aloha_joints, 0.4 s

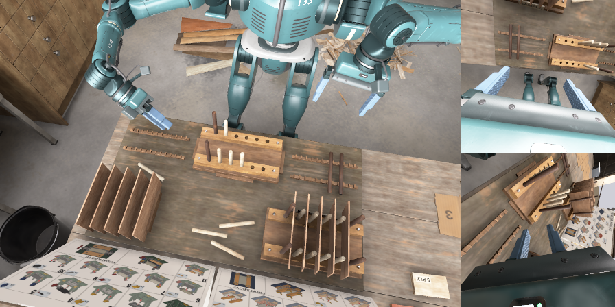R joints 71 65 -62 89 -56 72 37, 509 -257 164, 16 75 -64, 26 60 76, 36. L joints 126 53 -96 110 -66 92 -123, 412 195 287, 17 -13 -98, -4 -99 13, 110. Torso joints 363. Base. Camera 893 35 874, -43 -11 -90, -24 97 0
[2.207, 0.919, -1.674, 1.917, -1.148, 1.612, -2.138, 1.00, 1.238, 1.130, -1.088, 1.549, -0.979, 1.265, 0.654, 0.32, 0.363, 0.000, 0.000, 0.000]

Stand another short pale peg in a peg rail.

[2.207, 0.919, -1.674, 1.917, -1.148, 1.612, -2.139, 1.00, 1.218, 1.051, -1.043, 1.387, -1.057, 1.355, 0.070, 0.32, 0.363, 0.000, 0.000, 0.000]
